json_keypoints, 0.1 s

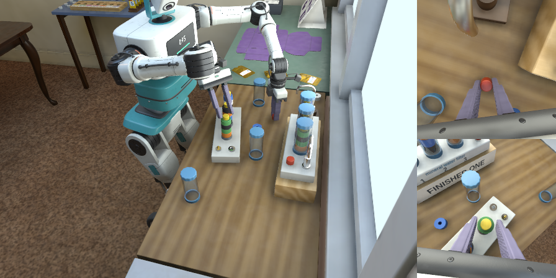R 339 -46 166, 41 -28 -87, -57 -82 0, 44. L 480 192 23, 0 0 -100, 58 -81 0, 26. Base. Camera 795 -985 946, -38 65 -66, 89 45 -7
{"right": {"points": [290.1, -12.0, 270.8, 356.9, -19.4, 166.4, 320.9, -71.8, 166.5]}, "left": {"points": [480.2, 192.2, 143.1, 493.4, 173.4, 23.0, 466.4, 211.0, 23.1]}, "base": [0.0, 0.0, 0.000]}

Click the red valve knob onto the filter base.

{"right": {"points": [295.9, -32.1, 287.9, 360.1, -35.4, 181.7, 326.0, -89.0, 181.7]}, "left": {"points": [474.7, 180.6, 167.8, 480.0, 172.6, 47.7, 468.4, 188.8, 47.8]}, "base": [-0.2, 0.0, 0.000]}
